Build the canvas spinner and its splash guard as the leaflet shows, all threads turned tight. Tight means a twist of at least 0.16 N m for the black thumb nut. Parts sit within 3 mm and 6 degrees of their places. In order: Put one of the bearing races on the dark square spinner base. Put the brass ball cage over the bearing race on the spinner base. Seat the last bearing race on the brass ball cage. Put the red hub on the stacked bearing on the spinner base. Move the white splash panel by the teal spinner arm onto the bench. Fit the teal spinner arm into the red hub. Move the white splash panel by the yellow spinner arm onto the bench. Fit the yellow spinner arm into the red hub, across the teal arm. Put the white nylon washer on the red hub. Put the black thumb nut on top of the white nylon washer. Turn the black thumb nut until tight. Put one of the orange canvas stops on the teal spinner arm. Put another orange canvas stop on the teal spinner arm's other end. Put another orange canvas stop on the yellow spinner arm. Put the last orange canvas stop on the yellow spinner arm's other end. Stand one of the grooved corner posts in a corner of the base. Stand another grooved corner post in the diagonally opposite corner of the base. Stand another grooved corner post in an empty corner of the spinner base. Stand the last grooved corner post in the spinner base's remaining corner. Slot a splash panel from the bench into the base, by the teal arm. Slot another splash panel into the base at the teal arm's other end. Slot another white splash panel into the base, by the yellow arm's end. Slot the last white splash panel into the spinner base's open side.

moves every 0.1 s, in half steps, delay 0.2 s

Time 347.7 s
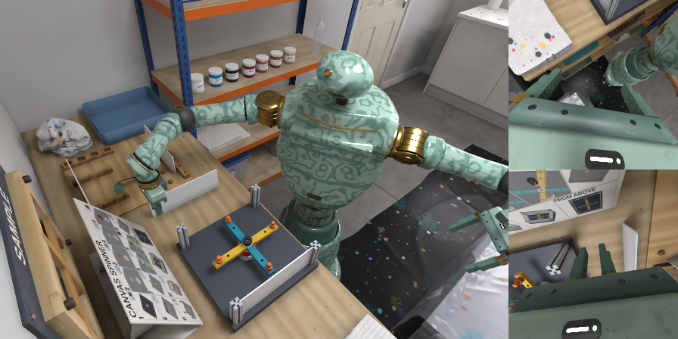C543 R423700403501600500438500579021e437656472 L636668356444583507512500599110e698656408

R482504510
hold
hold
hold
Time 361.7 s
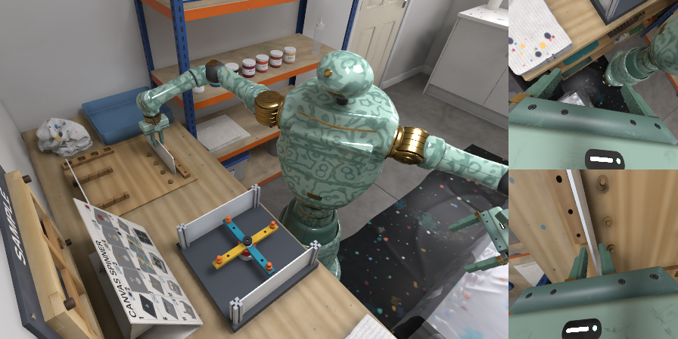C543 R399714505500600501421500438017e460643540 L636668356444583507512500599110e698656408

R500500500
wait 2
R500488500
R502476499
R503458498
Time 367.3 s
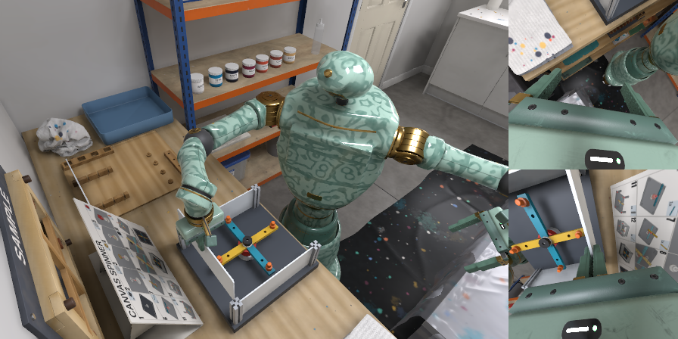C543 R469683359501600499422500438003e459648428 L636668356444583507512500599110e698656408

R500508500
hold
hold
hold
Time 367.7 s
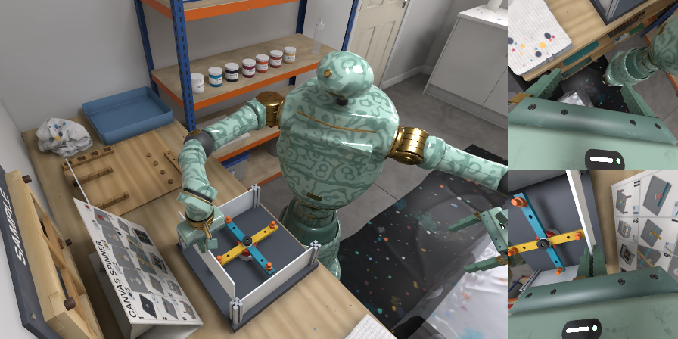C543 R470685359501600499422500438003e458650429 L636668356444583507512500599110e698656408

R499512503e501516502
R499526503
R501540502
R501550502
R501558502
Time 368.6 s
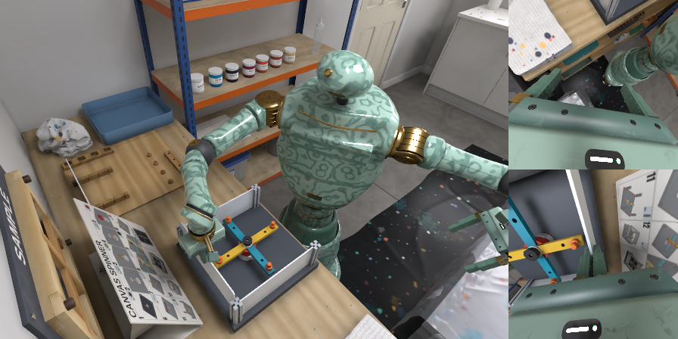C543 R470701359501600500422500438003e459661430 L636668356444583507512500599110e698656408

R498520501
R501510502
hold
hold
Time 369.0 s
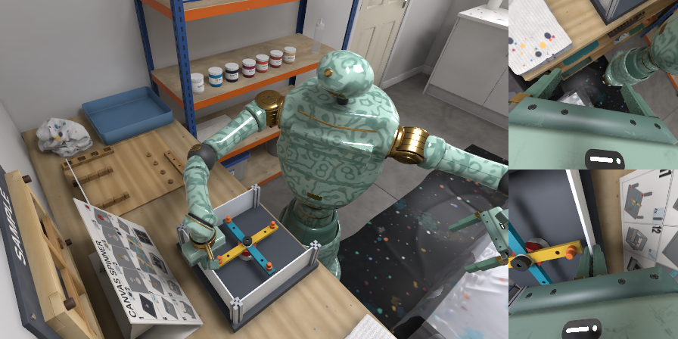C543 R470708359500600500422500438003e460665430 L637668356444583507512500599110e698656408

R498504504498500497500
hold
R498500501500500500500
hold
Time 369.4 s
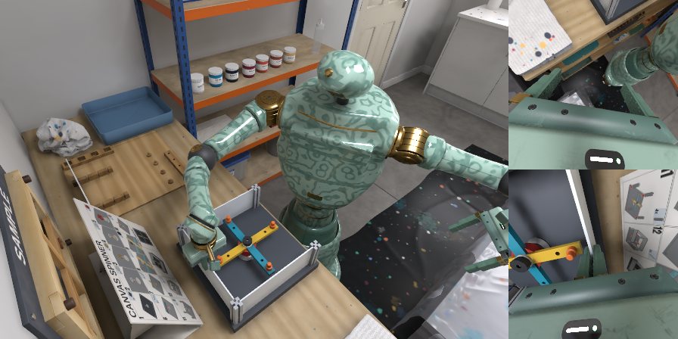C543 R470708359500600500422500438003e460665430 L637668356444583507512500599110e698656408

hold
hold
R498498501
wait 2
R501498502
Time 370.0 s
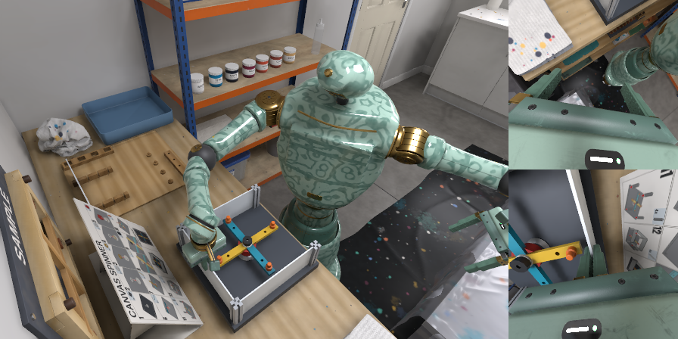C543 R470708359500600500422500438003e460665430 L636668356444583507512500599110e698656408

R501498502500500500518
hold
hold
R500500500
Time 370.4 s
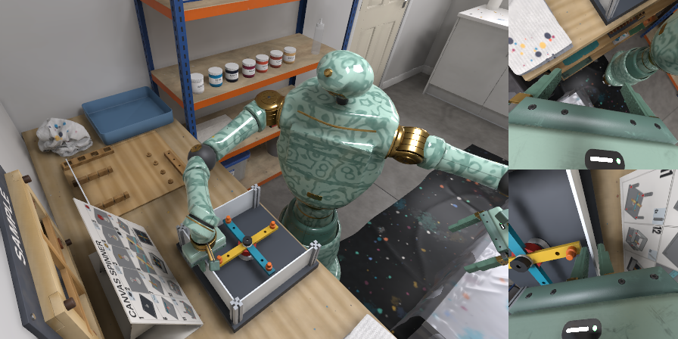C543 R470708359500600500421500438022e460665430 L636668356444583507512500599110e698656408

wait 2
R501498502
R499492503499500498500
R498484504
R499468503
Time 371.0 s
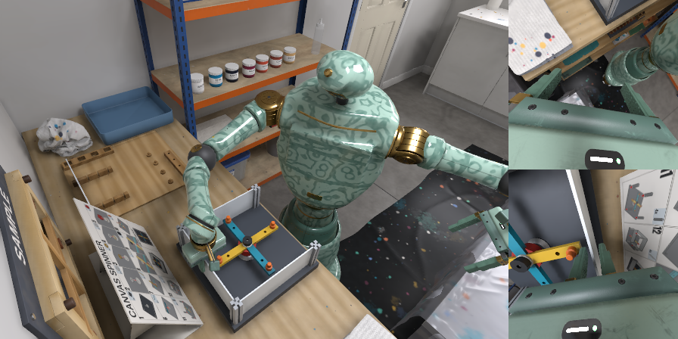C543 R470708359500600500422500438021e460665430 L636668356444583507512500599110e698656408

R499454503
R500448500
R500452500
R500470500
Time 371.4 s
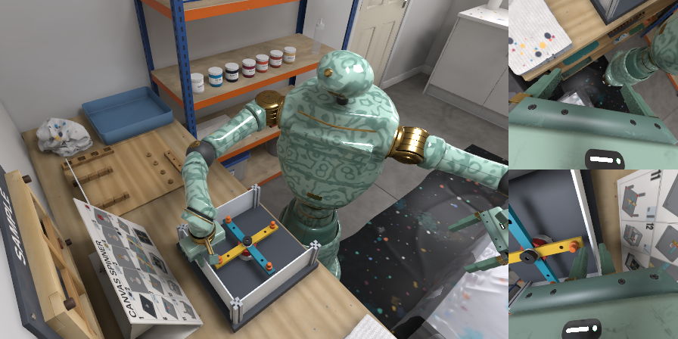C543 R470699359501600500422500438021e459660430 L636668356444583507512500599110e698656408

hold
hold
hold
B499498501
B496494505
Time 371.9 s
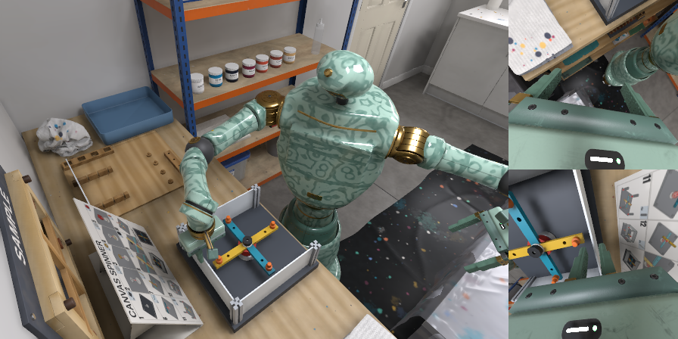C543 R470696359501600500421501438021e459657429 L636668356444583507512500599110e698656408

R499498503 B492488510
R499498506497500499500 B488481516
B484474521
B481468526
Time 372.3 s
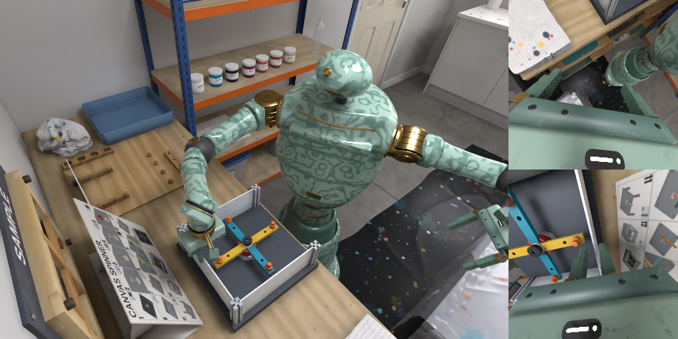C543 R470696360501600500423500436021e457657431 L637668360444583506510500600110e697656416

B478463530
B475458533
B473455535
B472453538
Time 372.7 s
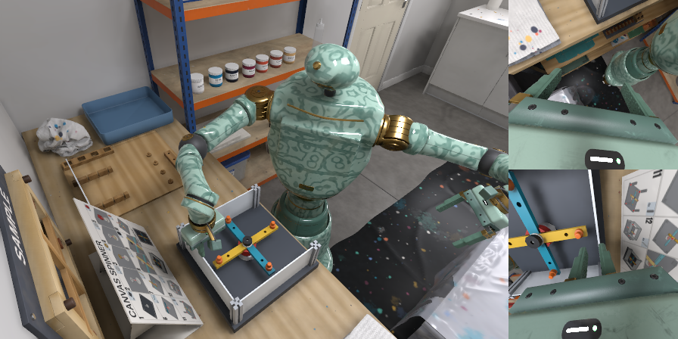C543 R470696365501600499427500431021e452658434 L636668376444583502503500600110e693656434

B472452539
B471452539
B471452538
B473454537
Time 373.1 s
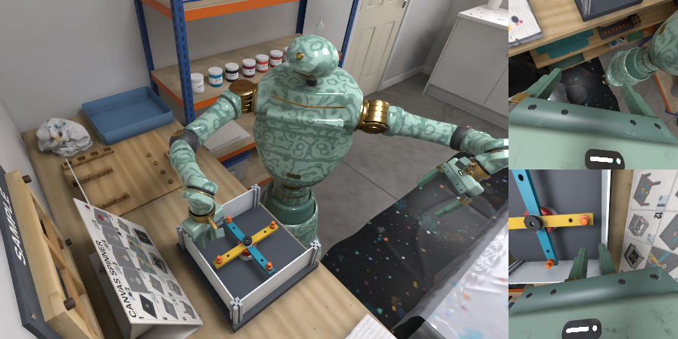C543 R468695372501600499435500424021e443658439 L633668402444583495492500600110e683656465

B475457535
R501500497 B476460532
B478465528
B482470524
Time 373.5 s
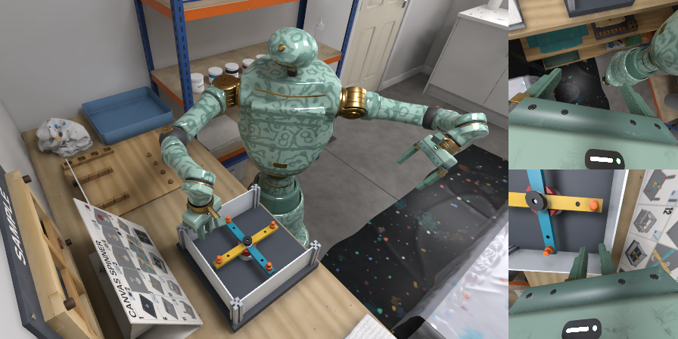C543 R467695379501600499444500417021e434658442 L627668427445583489481500598110e670656495

B486476519
B489482515
B493490509
hold
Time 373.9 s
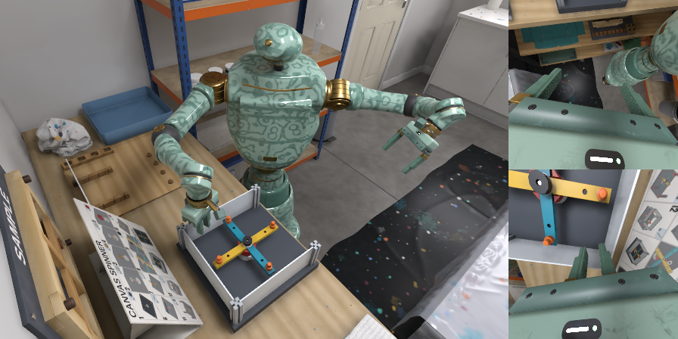C543 R465695383502600499451500413021e427658444 L620668444446583485473500596110e657656517

hold
hold
hold
hold
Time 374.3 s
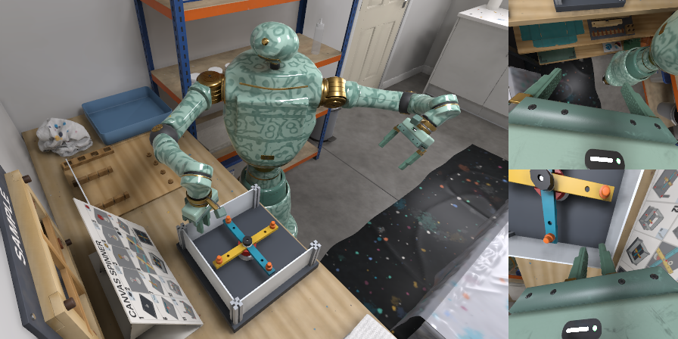C543 R465695384501600499452500412021e427657444 L620668446446583484472500596110e656656518

hold
hold
R485500506500502500500
R467500513500504500500
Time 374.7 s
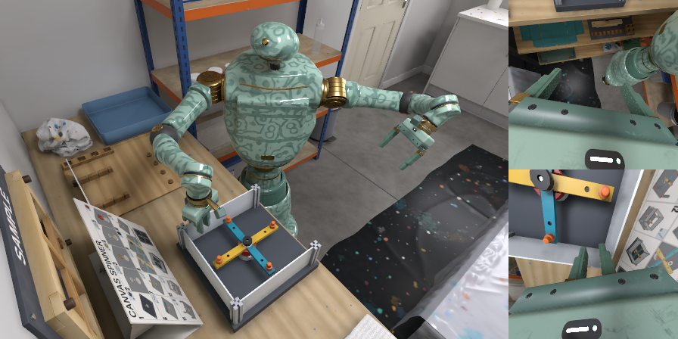C543 R465695384501600499452500412021e427657444 L620668446446583484472500596110e656656518

R450500520500506500500
R435500525500508500500
R418502532500510500500
R406502536501512502500
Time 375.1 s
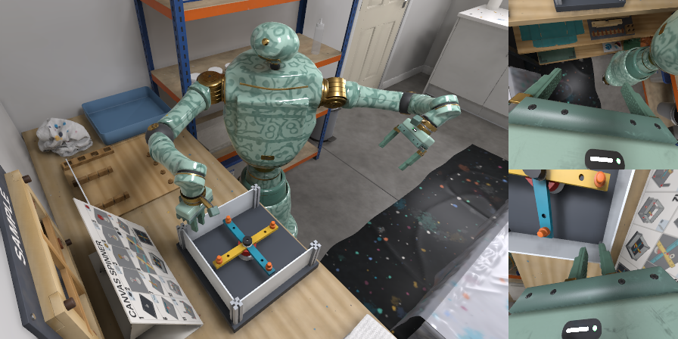C543 R459696386501600499450500414021e422658447 L620668446446583484472500596110e656656518

R398502538501514502500
R396502540500514500500
R395502541502514499500
R393502539503514501500
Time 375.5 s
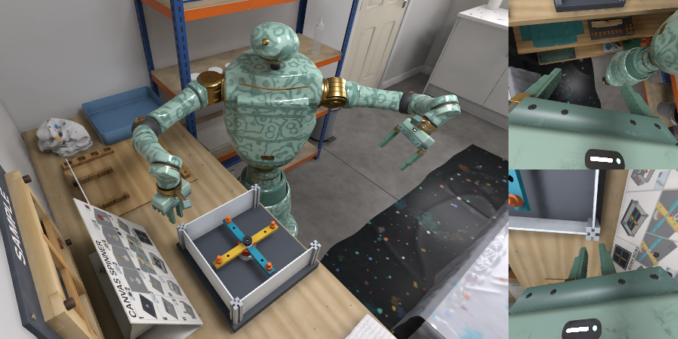C543 R437696395501600499441499419021e403658460 L620668446446583484472500596110e656656518

R393502539501514502500
R395504541501514502500
R395502541501514502500
R393502539501514502500
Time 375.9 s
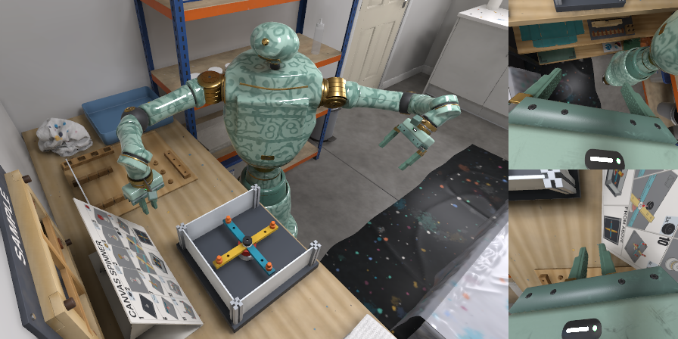C543 R417697402501600499434500425021e395657470 L620668446446583484472500596110e656656518

R396502540500514500500
R402504538500512500500
R413502533501510502500
R427502528501510502500
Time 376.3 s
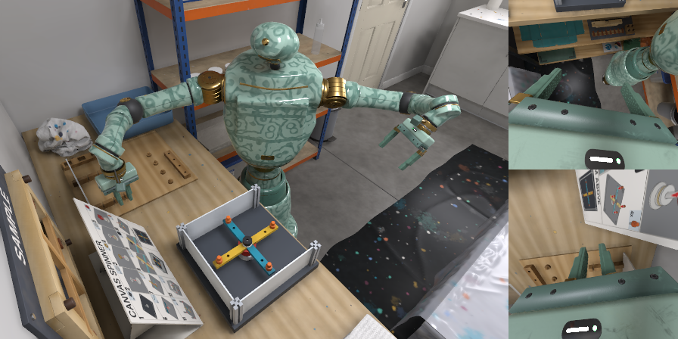C543 R392698412501600499426500433021e386655484 L620668446446583484472500596110e656656518

R446500520501508502500
R461500514500506500500
R478500507
hold
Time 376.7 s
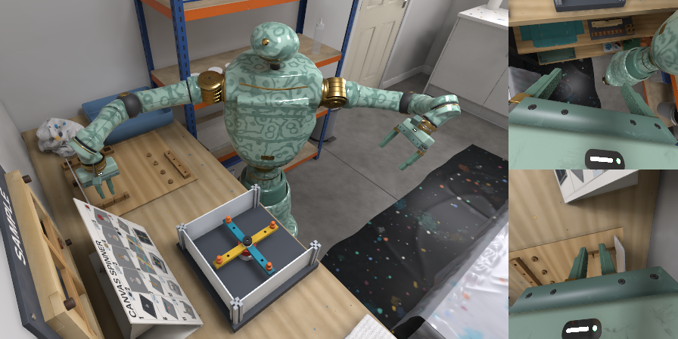C543 R378698417500600500422500438021e385654488 L620668446446583484472500596110e656656518

hold
hold
hold
hold
R503500501
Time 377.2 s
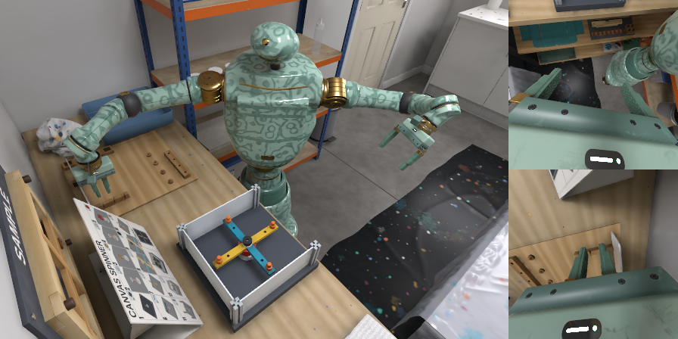C543 R376698418500600500421500439021e384654489 L620668446446583484472500596110e656656518

hold
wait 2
R490500507
R479500515
R469502521
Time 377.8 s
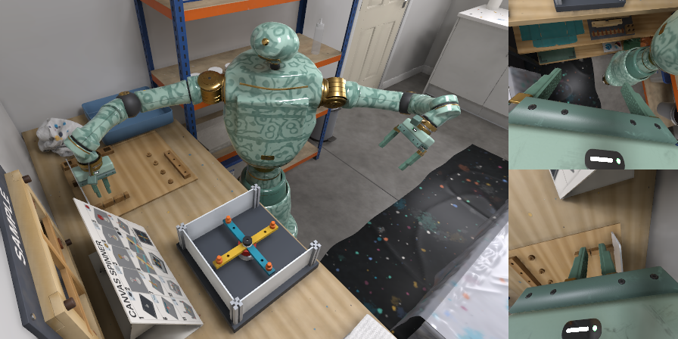C543 R376698418500600500421500439021e384654489 L620668446446583484472500596110e656656518

R460502527
R451504531
R444506536
R439506539
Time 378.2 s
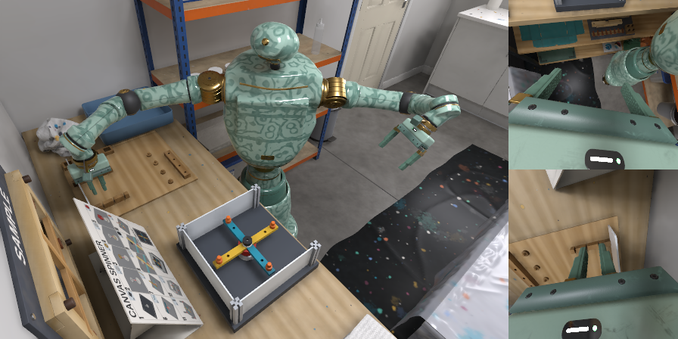C543 R370699422501600500421500439021e383654492 L620668446446583484472500596110e656656518

R436506541
R436506541501498502500
R436506541
R436506541
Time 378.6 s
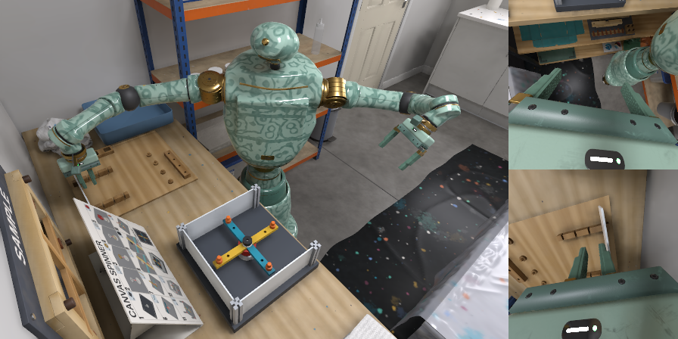C543 R357700430501600500421500439021e382652497 L620668446446583484472500596110e656656518

R441508538
R456524528
R475540517
R490544507
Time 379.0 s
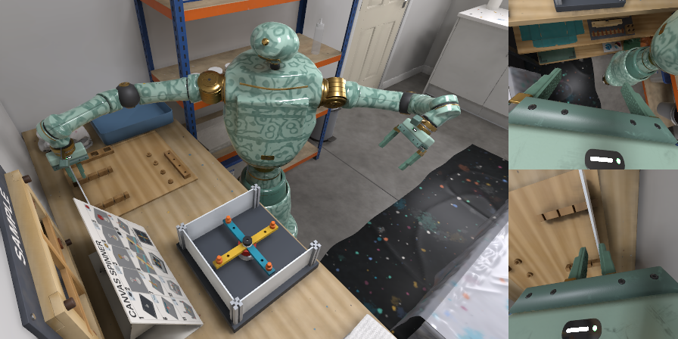C543 R342703439500600500422500438021e381652500 L620668446446583484472500596110e656656518

R497538502
R500528500
R501520502
R501510502
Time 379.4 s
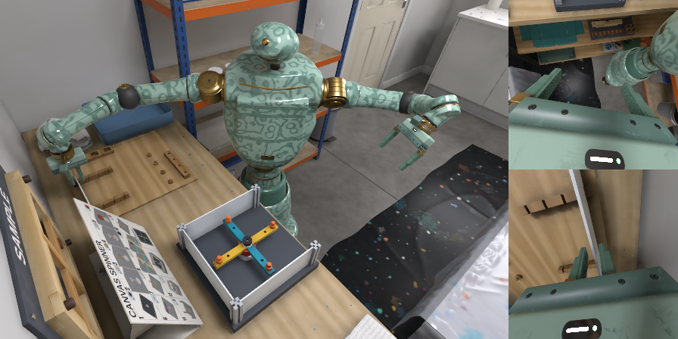C543 R340711440500600500422500438021e381653500 L620668446446583484472500596110e656656518

hold
hold
R500500500500500500478
hold
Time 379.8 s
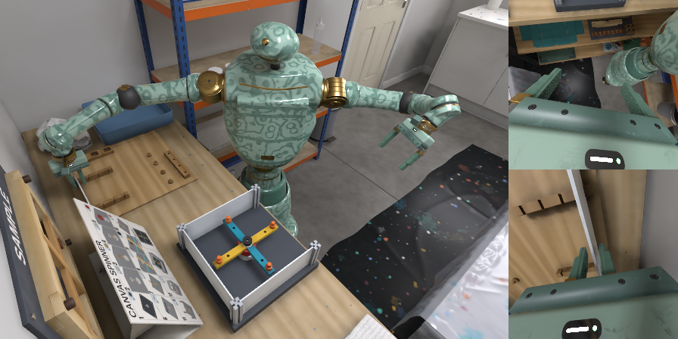C543 R340714441500600500422500438021e381654500 L620668446446583484472500596110e656656518

hold
hold
hold
hold
R501488502
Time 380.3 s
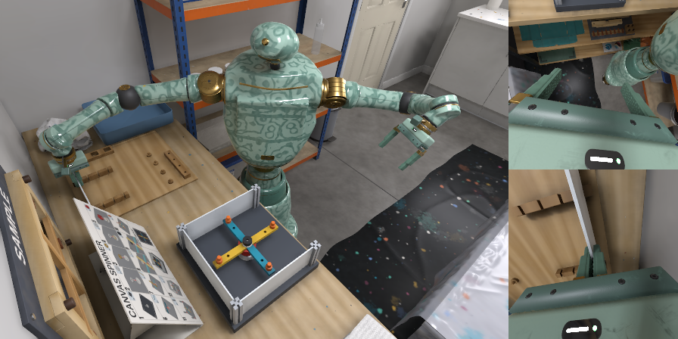C543 R340714440499600500422499438003e381654500 L620668446446583484472500596110e656656518

R501474502
R503456501
R511442498
R537438494
R564440488
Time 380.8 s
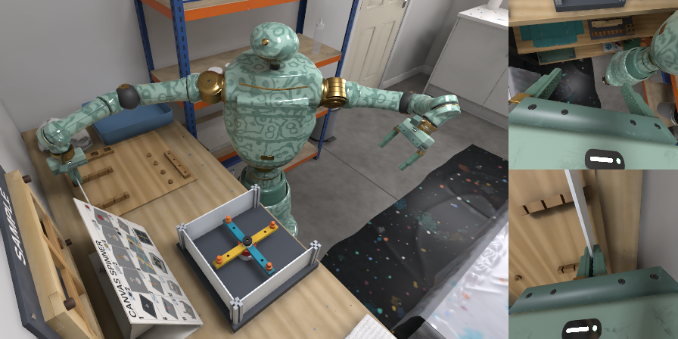C543 R340709440500600500422500438003e381653500 L620668446446583484472500596110e656656518

R585446483
R596450480
R603452480
R603452480499500498500
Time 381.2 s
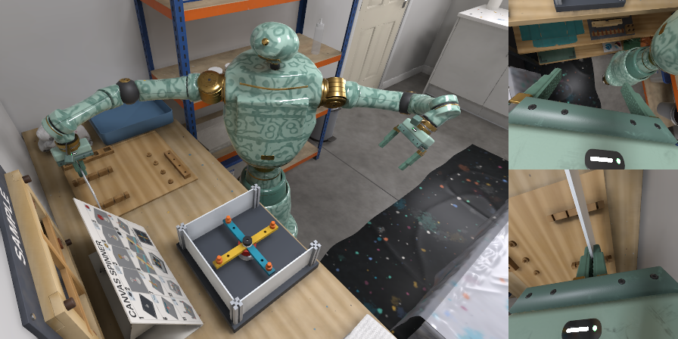C543 R352696438499600500422499438003e380649504 L620668446446583484472500596110e656656518

R606460478
R609470479
R611478477
R611480477
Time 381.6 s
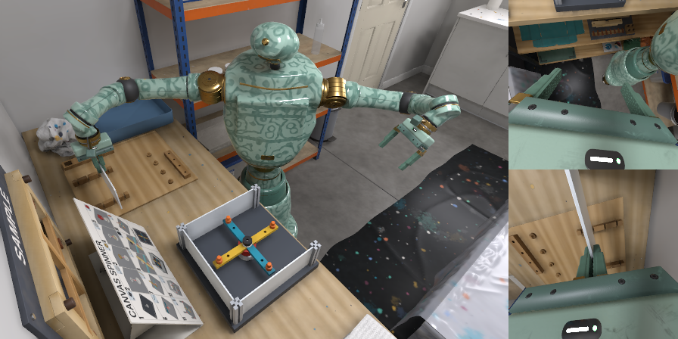C543 R377686433499600500422499438003e380649502 L620668446446583484472500596110e656656518

R612480476
R612480476
R612480476499500498500
R613482478
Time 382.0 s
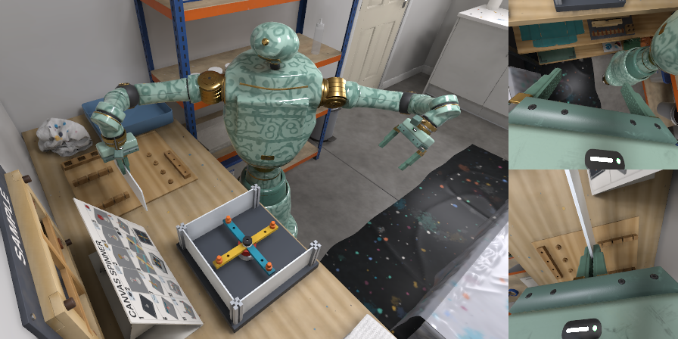C543 R397682429499600500422499438003e382651495 L620668446446583484472500596110e656656518

R612486479e526482439
R612488479e530470438
R611492477
R612496476
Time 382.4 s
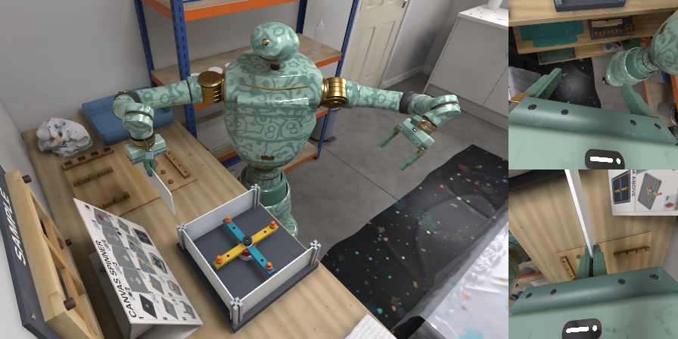C543 R421679424499600500422499438003e387649482 L620668446446583484472500596110e656656518

R612500476
R613498478
R612498479
R612498479e571498434
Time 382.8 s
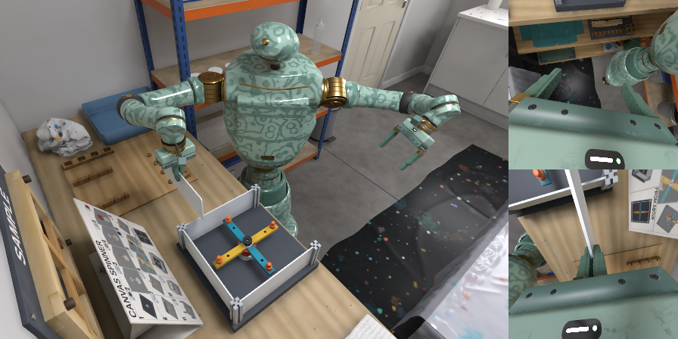C543 R448678418499600500422500438003e400644463 L620668446446583484472500596110e656656518

R612498476
R612498476
R613498478
R612498479498500497500
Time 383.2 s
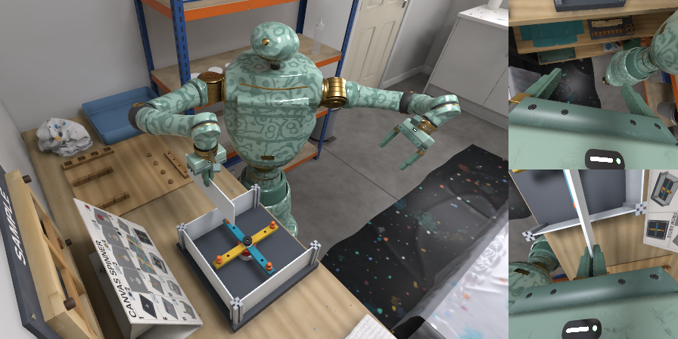C543 R469678413499600500422499438003e412643452 L620668446446583484472500596110e656656518

R612498479e598502459
R611498477e604504465
R609500479
R605500479
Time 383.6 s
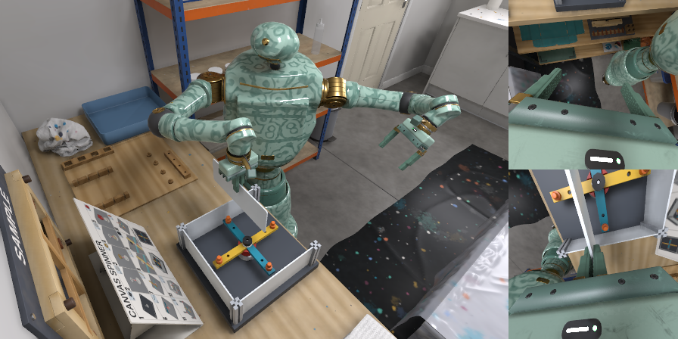C543 R493677409500600500421500438003e432641442 L620668446446583484472500596110e656656518

R594500482
R576500484
R555506489
R538510491
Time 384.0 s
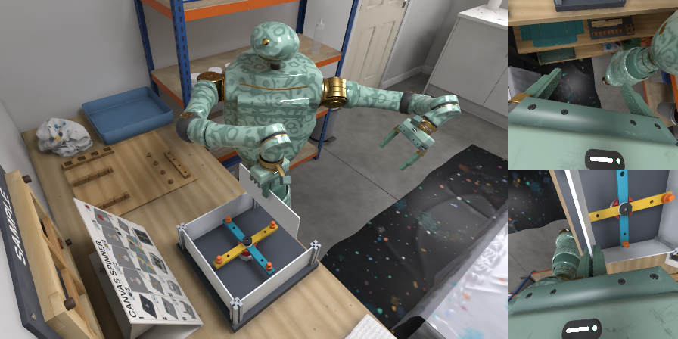C543 R517678404500600500421500438003e458640438 L620668446446583484472500596110e656656518

R518508495
hold
hold
hold
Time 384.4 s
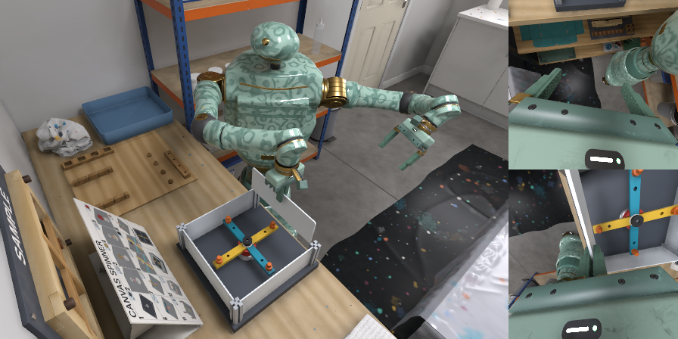C543 R524679402500600499421500438003e463641438 L620668446446583484472500596110e656656518

hold
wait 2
R505502507
R512504514
R517506518501500502500
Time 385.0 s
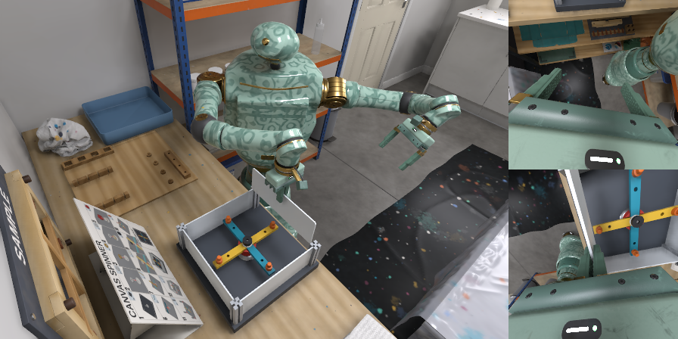C543 R524679402500600499422500438003e463641438 L620668446446583484472500596110e656656518

R519508516
R515512514e512514499
R510516510502500499500
R503516505
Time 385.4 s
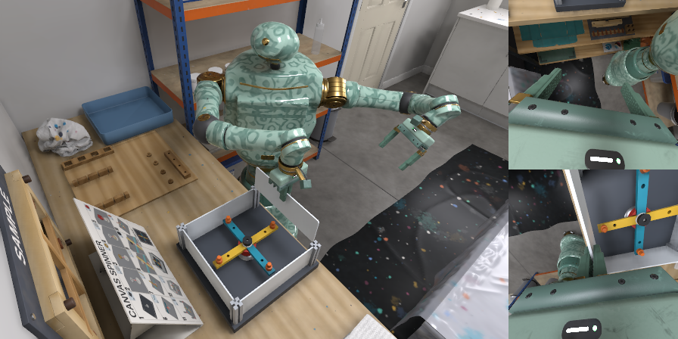C543 R527681405500600500421500438003e465642438 L620668446446583484472500596110e656656518

R501514502
R499512503
R499508503
R500504500
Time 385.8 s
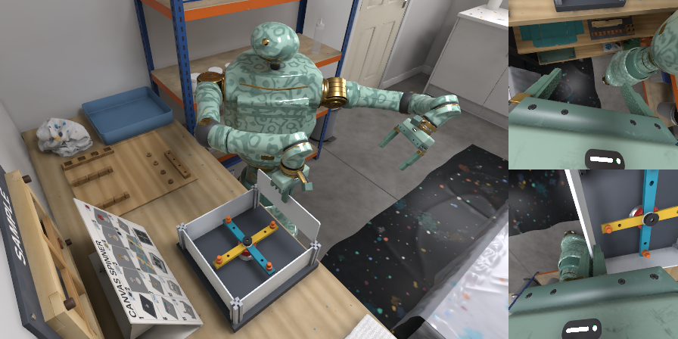C543 R529685406500600501421501438003e465646438 L620668446446583484472500596110e656656518

hold
hold
hold
hold
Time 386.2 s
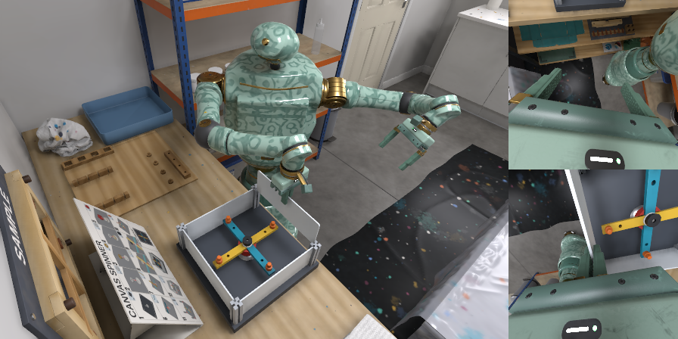C543 R529686406500600501421500438003e466646438 L620668446446583484472500596110e656656518

hold
R499498503
hold
R498498501
hold
R498498501
R498500501
R499510503
R499524503
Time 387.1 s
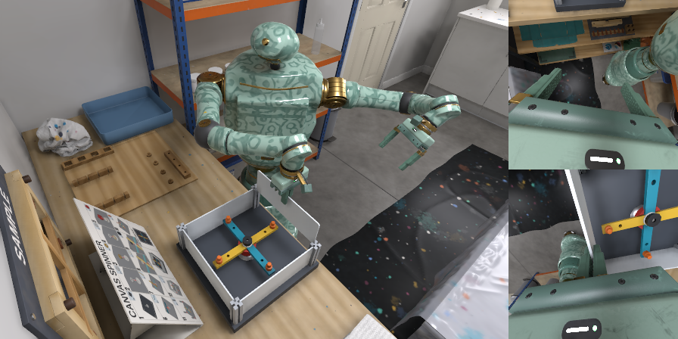C543 R528686406500600501421500438003e465646438 L620668446446583484472500596110e656656518

R501540502
R500550500
R498558501
R498560501
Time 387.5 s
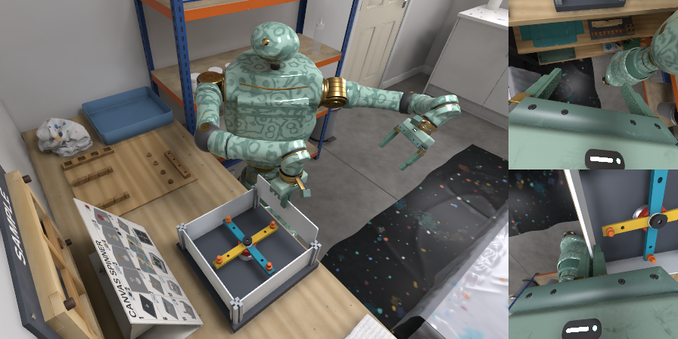C543 R528693406500600501421500438003e465649438 L620668446446583484472500596110e656656518

R499556503
R499546503
R501532502
R501522502
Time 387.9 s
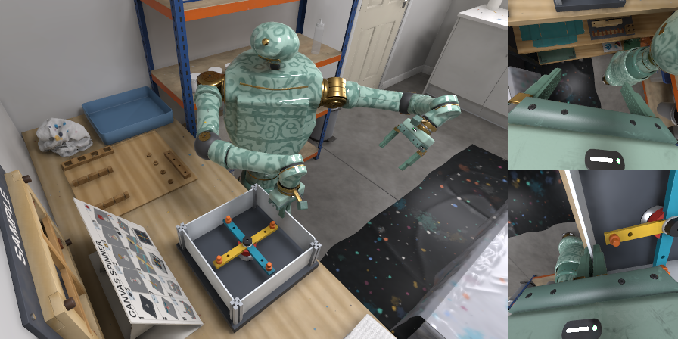C543 R528705406500600501421500438003e464658438 L620668446446583484472500596110e656656518

R501510502
hold
hold
R499500503
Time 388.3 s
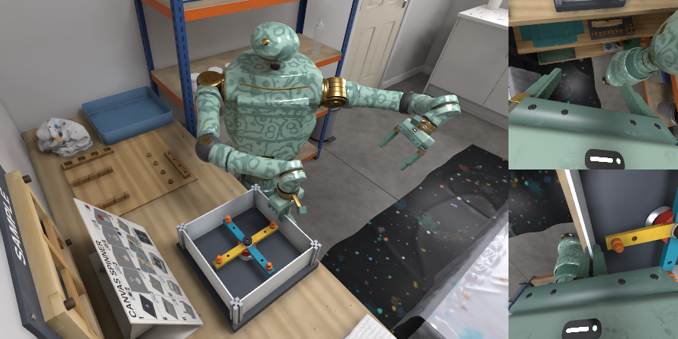C543 R528709406499600501421500438003e465661439 L620668446446583484472500596110e656656518

R499502503
R501504502
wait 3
R500500500500500500500
hold
hold
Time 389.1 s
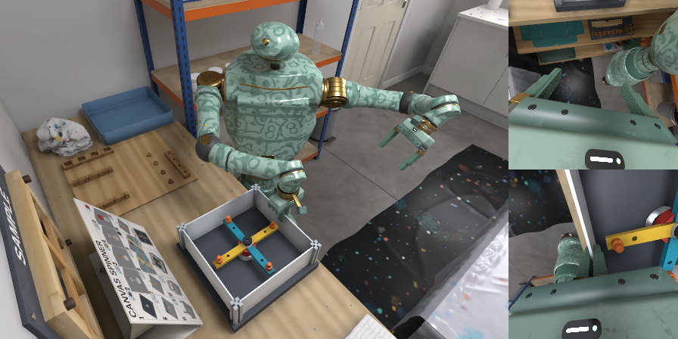C543 R528709406499600501421500438003e465661439 L620668446446583484472500596110e656656518

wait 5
R500500500500500500518
hold
hold
R498498501
hold
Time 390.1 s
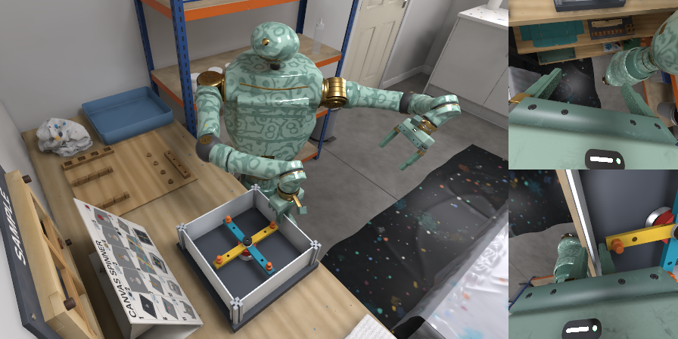C543 R528710406499600500421500438021e465661439 L620668446446583484472500596110e656656518

hold
hold
R499494503
R499490503
R499480503499500498500
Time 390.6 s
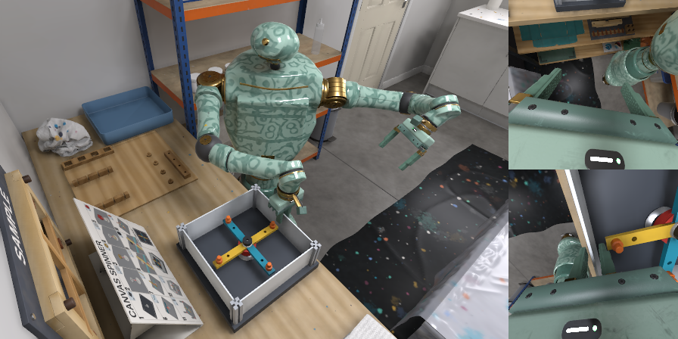C543 R528709406499600500421500438021e465661439 L620668446446583484472500596110e656656518

R500472500
R499466498
R500466500
R500478500
